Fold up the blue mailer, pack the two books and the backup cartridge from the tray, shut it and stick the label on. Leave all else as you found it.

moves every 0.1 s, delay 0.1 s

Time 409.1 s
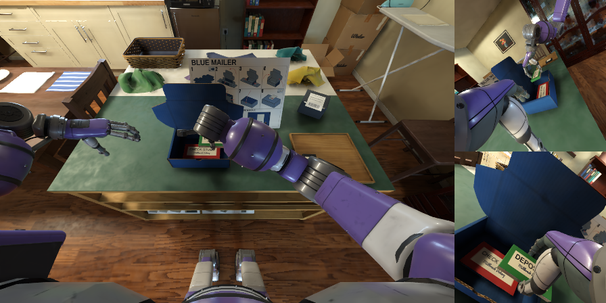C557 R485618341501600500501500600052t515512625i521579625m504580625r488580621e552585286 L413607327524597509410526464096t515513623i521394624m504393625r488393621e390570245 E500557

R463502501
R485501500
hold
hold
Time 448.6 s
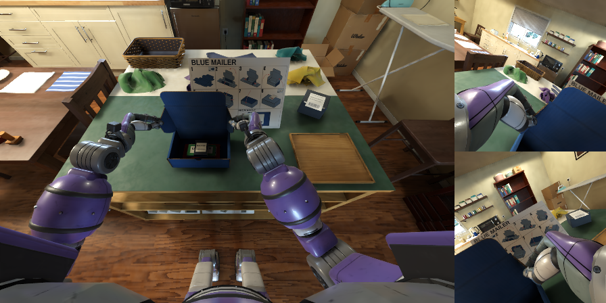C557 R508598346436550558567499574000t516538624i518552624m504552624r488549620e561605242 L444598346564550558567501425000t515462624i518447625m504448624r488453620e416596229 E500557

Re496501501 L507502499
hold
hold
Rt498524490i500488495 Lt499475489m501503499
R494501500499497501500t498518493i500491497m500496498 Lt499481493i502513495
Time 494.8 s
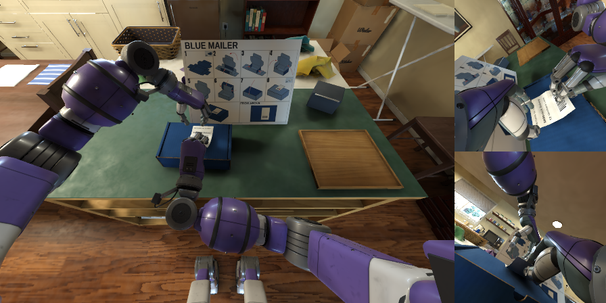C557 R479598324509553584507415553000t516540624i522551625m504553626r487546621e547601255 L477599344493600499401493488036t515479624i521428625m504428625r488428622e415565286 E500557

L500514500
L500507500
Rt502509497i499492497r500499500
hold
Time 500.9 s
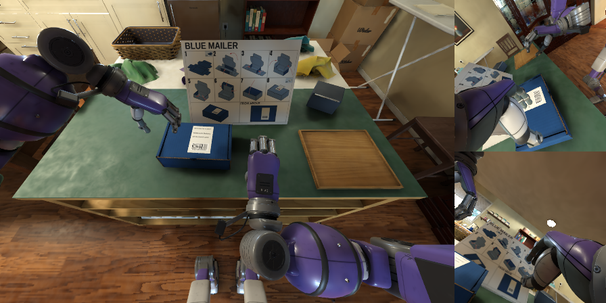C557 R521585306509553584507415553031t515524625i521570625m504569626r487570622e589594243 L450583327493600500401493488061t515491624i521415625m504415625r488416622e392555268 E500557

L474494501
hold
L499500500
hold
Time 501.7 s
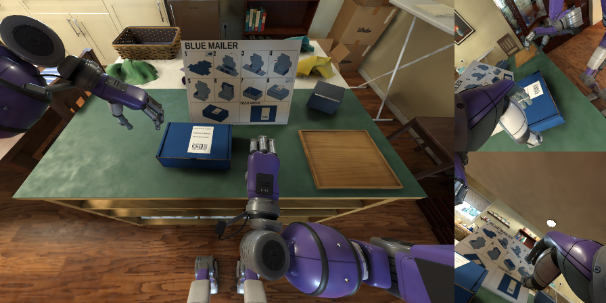C557 R521585306509553584507415553031t515524625i521570625m504569626r487570622e589594243 L444582327493600499401493488061t515491624i521415625m504415625r488416622e390553266 E500557

hold
hold
hold
hold
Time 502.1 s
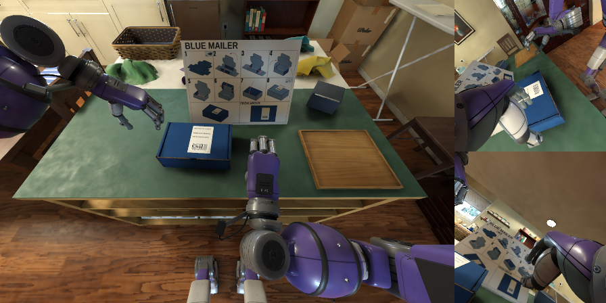C557 R521585306509553584507415553031t515524625i521570625m504569626r487570622e589594243 L444582327493600499401493488061t515491624i521415625m504415625r488416622e390553266 E500557

done
